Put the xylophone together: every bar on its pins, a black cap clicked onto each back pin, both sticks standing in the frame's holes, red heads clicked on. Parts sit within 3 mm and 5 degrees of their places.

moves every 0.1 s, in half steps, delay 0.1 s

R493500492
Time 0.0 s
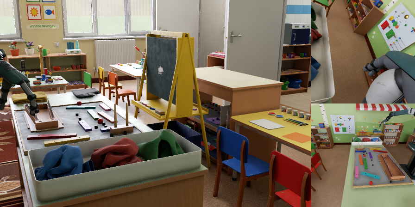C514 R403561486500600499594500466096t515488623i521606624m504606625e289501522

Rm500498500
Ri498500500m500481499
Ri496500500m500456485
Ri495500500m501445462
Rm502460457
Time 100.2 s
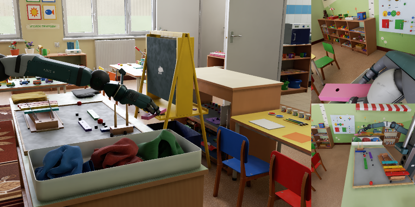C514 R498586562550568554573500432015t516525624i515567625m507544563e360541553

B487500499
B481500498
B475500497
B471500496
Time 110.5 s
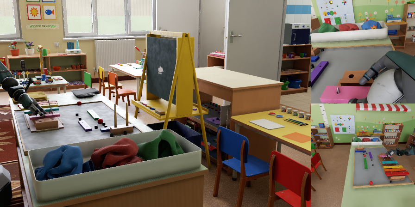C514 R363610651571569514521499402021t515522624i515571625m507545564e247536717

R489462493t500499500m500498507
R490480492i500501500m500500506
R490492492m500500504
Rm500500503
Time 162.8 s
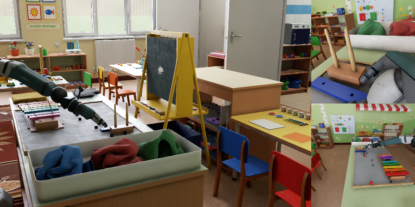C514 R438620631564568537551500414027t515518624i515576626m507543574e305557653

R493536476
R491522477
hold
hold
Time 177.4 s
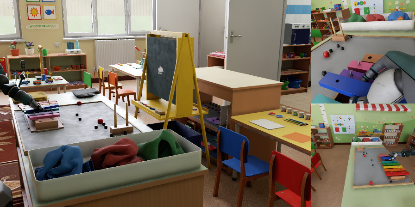C514 R355610669562567540549507413015t515526624i516567625m507545562e256504684

R497500499501500502500
hold
hold
R496500500
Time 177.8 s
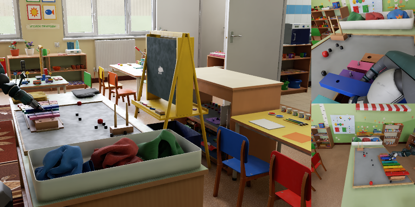C514 R355610669562567541549508413015t516526624i515567625m507545562e255503684

R494502501
R496504500
R496506500
R497508499
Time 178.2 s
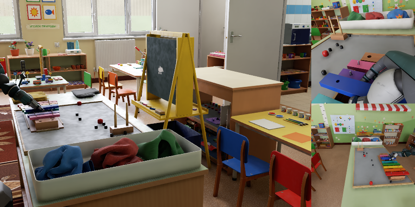C514 R355611669562567541549508413015t516526624i515567625m507545562e256504684

R496508498
hold
hold
hold
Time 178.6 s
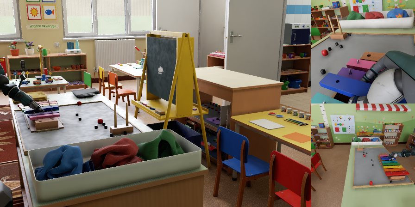C514 R355612669562567541549508413015t515526624i515567625m507545562e256504684

R497502499t500504499i500496499
Rt500501500i499500500
R497504499t500498500i500502500
R497500499t500496500i500505500
R497484499t500496500
R497466499
R496462500i500503500m500499502
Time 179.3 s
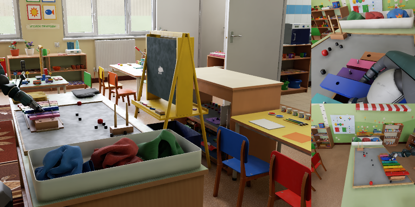C514 R355610669562567541549508413021t515522624i515571625m507545562e254503685

R496470500i500501500m500499507
R497484499m500499509
Rm500499507
Rm500500505
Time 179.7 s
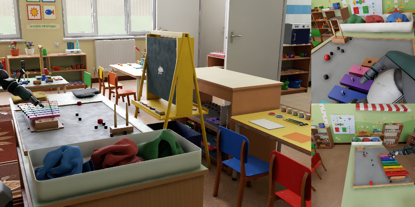C514 R355604669562567541549508413022t515521624i515573625m507543570e251501686

hold
hold
Rm500500501 B506500500
B516500500
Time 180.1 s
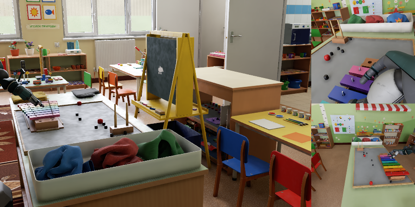C514 R355604669562567541548508413022t515521624i515573625m507543573e251501685

B528500500
B539500501
B549500502
B557500502
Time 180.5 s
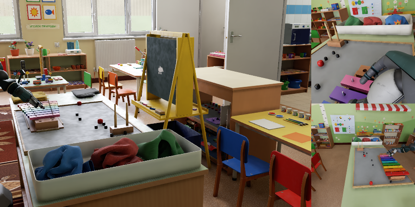C514 R360604655562567540548508413022t515521625i515573625m507543574e258501671

B563500502
B568500501
B570500501
B571500500
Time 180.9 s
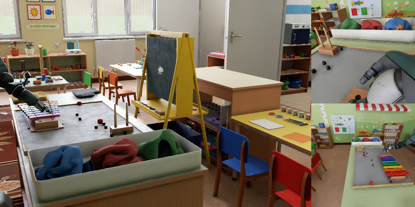C514 R373604635562568540548507413022t515521625i515573625m507543574e269501648

B570500500
B566500500
B559500501
R489500469 B551500501
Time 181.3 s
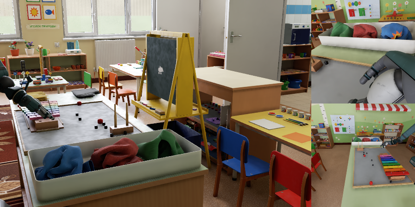C514 R385604610562568540548508413022t515521625i515573625m507543574e280501623

B542500501
B532500501
B521500501
hold
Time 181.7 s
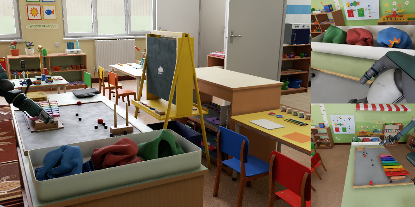C514 R391604596562568541549508413022t515521625i515573625m507543574e287501610

B501500508
B499500522
R496502486 B500500540
R501504490 B500500556
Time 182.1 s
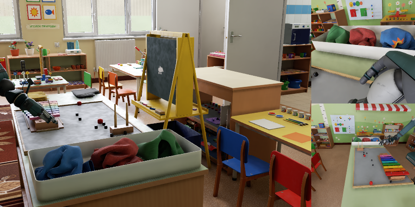C514 R392604602559567545554508416022t515521625i515573625m507543574e289501613

R505504504 B500500566
B500500572
B500500574
B500500572
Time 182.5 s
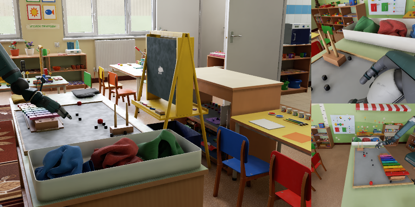C514 R397605633549568555569509428022t515521625i515573625m507543574e289500622

B500500565
B500500554
B500500540
B500500523
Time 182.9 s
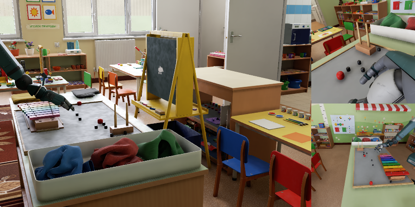C514 R394605656539567563580509441022t515521625i515573625m507543574e292501629

R494498506
hold
hold
hold
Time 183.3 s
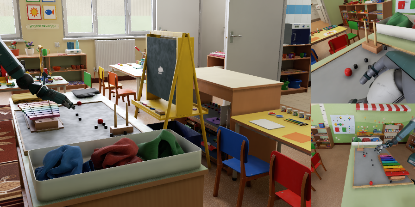C514 R394604657538567563581508442022t515521625i515573625m507543574e292501630

R495502512
hold
hold
hold
R496504525491492501500t500505500i500495500
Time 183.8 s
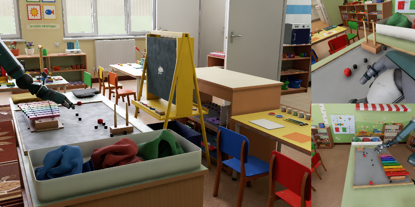C514 R394605656539567563581508442022t515521625i515573625m507543574e292501630

R498506536482484501500t500504499i501496499
R498510545478478501500t499504500i500496500
R497510550476476502500t500504499i501496499
R496510553473474502500t500501500i500499500
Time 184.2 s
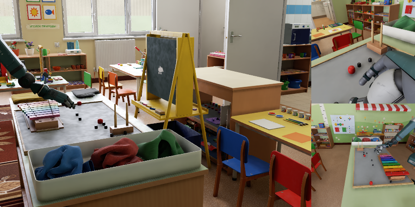C514 R394606661531575559587503451015t515525624i515568625m507543574e293502631

R496510553473472502500t501505499i501495499
R496510553473472502500t500498501i499502501
R496512553473472502500t500506499i500495499m500500499
R496510553475472501500t499498501i499502501m500500501
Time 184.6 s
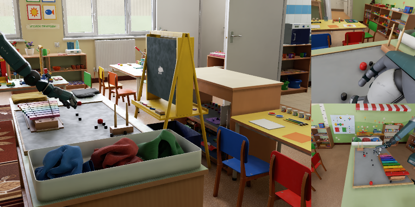C514 R394609668518585549595497469012t515527624i516566625m507543574e295503634

R495510554475470501500t500498500
R495512554475470501500
R495512554475470501500t500498500i500501500
R495512554477470500500
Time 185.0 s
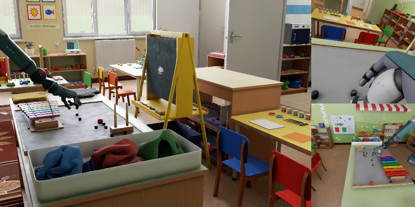C514 R394611676509593536599494491014t515526624i515568626m507543575e298505637

R495512554476470498500
R494512552476470498500
R494512552477470500500
R492510553477470500500
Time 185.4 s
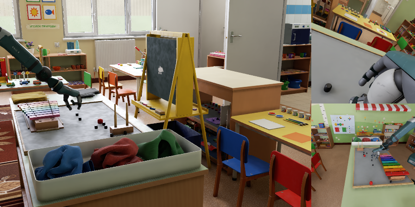C514 R394614683503598521599494514014t515526624i515568626m507543575e301507641

R492512553478470499500
R492512553477470497500
R493512551480470498500
R491510544483476498500
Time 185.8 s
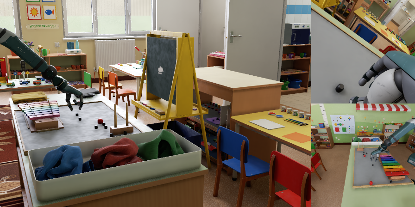C514 R394616690500600506593498536014t515526624i515568626m507543575e303511645

R491508536487484498500
R491504524493492500500
hold
hold
